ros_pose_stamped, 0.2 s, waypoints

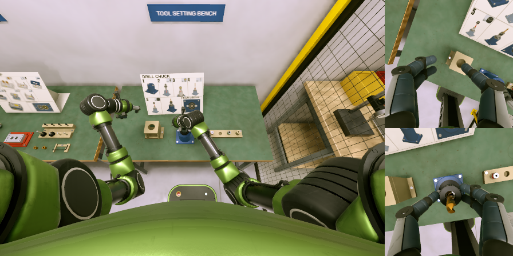R 503 54 1031, 34 -6 -94, -8 -100 3, 39, tips 0 -27 145, 12 28 147, -12 30 146. L 522 340 1137, 32 11 -94, 34 -94 0, 47, tips 0 33 146, 12 -31 146, -12 -31 147. Base. Head 0 63. Camera 96 1 1809, 45 0 -89, 0 -100 0
right_pose: {position: {x: 0.5025, y: 0.0545, z: 1.0308}, orientation: {x: 0.984, y: -0.038, z: 0.174, w: 0.022}}
right_gripper: {position: 0.0392}
right_thumb: {thumb_x: 0.0000, thumb_y: -0.0268, thumb_z: 0.1446}
right_index: {index_x: 0.0115, index_y: 0.0285, index_z: 0.1467}
right_middle: {middle_x: -0.0115, middle_y: 0.0303, middle_z: 0.1461}
left_pose: {position: {x: 0.5220, y: 0.3396, z: 1.1365}, orientation: {x: -0.970, y: -0.168, z: -0.172, w: 0.028}}
left_gripper: {position: 0.0469}
left_thumb: {thumb_x: 0.0000, thumb_y: 0.0329, thumb_z: 0.1455}
left_index: {index_x: 0.0115, index_y: -0.0313, index_z: 0.1465}
left_middle: {middle_x: -0.0115, middle_y: -0.0310, middle_z: 0.1466}
base: {forward: 0.0000, left: 0.0000, turn_left: 0.000}
head: {pan: 0.000, tilt: 1.106}

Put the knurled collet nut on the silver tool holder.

right_pose: {position: {x: 0.5027, y: 0.0544, z: 1.0309}, orientation: {x: 0.985, y: -0.037, z: 0.165, w: 0.023}}
right_gripper: {position: 0.0667}
right_thumb: {thumb_x: 0.0000, thumb_y: -0.0458, thumb_z: 0.1446}
right_index: {index_x: 0.0115, index_y: 0.0455, index_z: 0.1457}
right_middle: {middle_x: -0.0115, middle_y: 0.0463, middle_z: 0.1461}
left_pose: {position: {x: 0.5220, y: 0.3397, z: 1.1366}, orientation: {x: -0.970, y: -0.168, z: -0.172, w: 0.028}}
left_gripper: {position: 0.0471}
left_index: {index_x: 0.0115, index_y: -0.0308, index_z: 0.1464}
left_middle: {middle_x: -0.0115, middle_y: -0.0316, middle_z: 0.1465}
